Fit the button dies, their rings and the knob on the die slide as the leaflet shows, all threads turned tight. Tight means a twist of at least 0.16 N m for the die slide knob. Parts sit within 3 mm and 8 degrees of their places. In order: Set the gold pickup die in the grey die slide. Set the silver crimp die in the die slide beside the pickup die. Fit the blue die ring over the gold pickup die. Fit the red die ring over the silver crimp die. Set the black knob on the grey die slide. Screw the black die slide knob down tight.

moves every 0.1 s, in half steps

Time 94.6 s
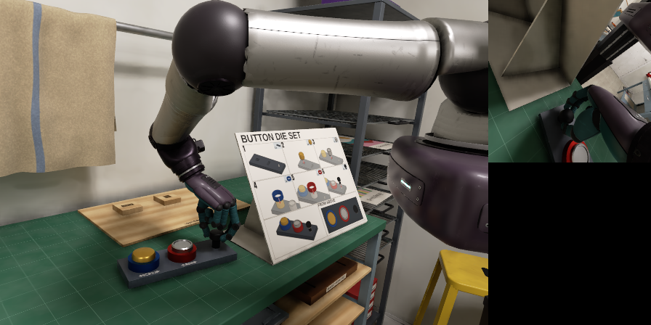C513 R492580418500600501593500464025t513527624i524567625m506567624r490540563l479539557e494491348

R503498502498552499500t500497500i500504500m500504500e496502547
R503498499498482499500t501496500i500504500m500504500
R501498498499420502500
R501498498499384502500i500502500e516514394
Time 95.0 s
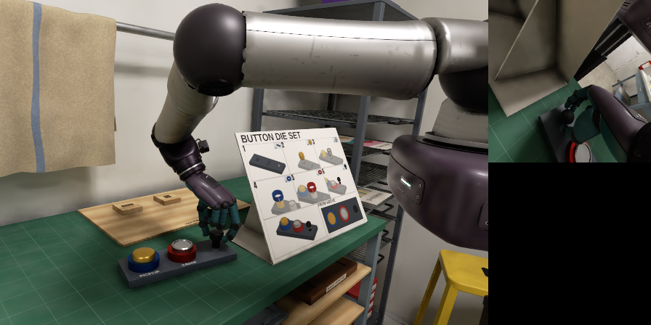C513 R492580418500600500596500471033t514523624i524571625m507571625r490540564l479539557e493491350

R501498498500366500500t501499500m500501500r500500501l500500501
R502498501500360500500t501504501i500495500m500496501r500500503l500500502
R503498499501366498500m500496501e538502377
R503496499501386498500
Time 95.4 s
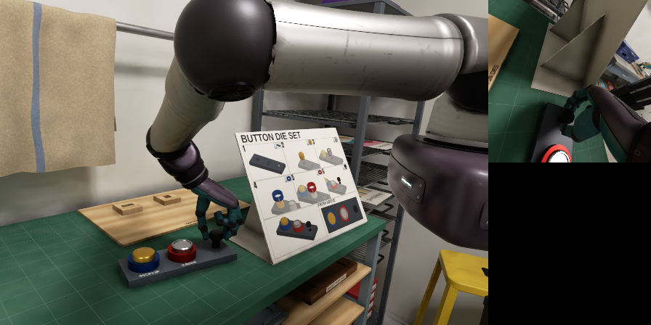C513 R492580418500600499591501542027t515525625i524568625m507568626r490540566l478539559e498492331

R503496499501450498500t501503499m500499499
R502498501501518498500t501510497i499495499m500496498r500501498l501500499
R501500503500580500500t501516495i498492498m499493497r500500497l501500497e476512568
R502500504500616500500t501516496i498491498
